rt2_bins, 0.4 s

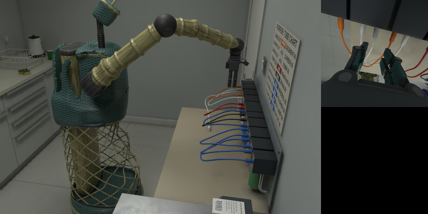R 855 30 1093, 0 0 -100, -10 -99 1, 44. Base. Camera 673 -1685 1688, -14 90 -41, 99 15 0

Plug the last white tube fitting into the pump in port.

0 61 97 134 130 140 65 155 128 128 128
